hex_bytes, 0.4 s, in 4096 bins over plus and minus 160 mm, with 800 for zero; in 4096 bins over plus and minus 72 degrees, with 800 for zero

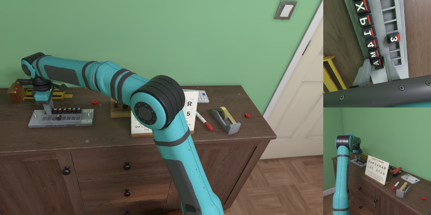R -429 707 766, 0 100 0, 14 0 -99, 31. Camera 745, 6 64 76, 100 -9 0

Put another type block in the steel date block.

87B7DA5AD800800800B88
